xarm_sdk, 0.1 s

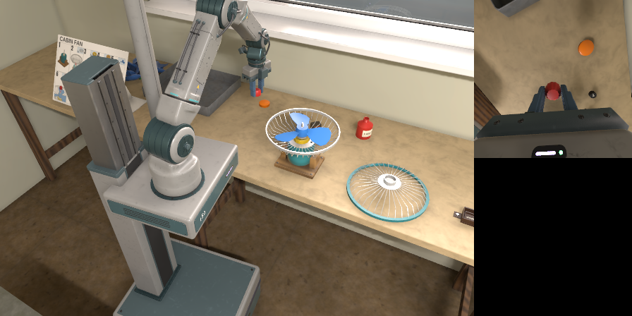R 114 548 922, -1 0 -100, 43 90 0, 31. Base. Camera 583 -695 1753, -31 68 -66, 92 38 -5
arm.set_servo_cartesian([113.9, 547.9, 922.2, -179.9, -0.3, 154.5])
arm.set_gripper_position(237)
base.move(0.0, 0.0, 0.0)

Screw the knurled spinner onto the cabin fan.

arm.set_servo_cartesian([158.4, 513.2, 938.2, -179.6, -0.3, 161.3])
arm.set_gripper_position(0)
base.move(-0.1, 0.0, 0.0)
